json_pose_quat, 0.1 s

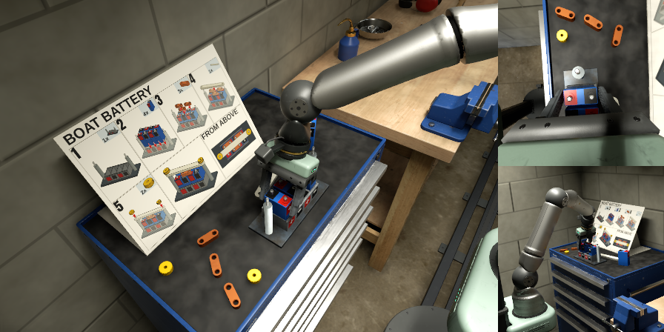R 524 250 1032, -1 33 -94, 100 2 0, 65. Camera 269 608 1603, 47 -51 -72, -78 -63 -7
{"arm": {"position": [0.524, 0.250, 1.032], "rotation": [0.122, -0.688, -0.705, -0.117], "gripper": 0.065}}

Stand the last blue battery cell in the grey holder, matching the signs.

{"arm": {"position": [0.524, 0.249, 1.036], "gripper": 0.071}}
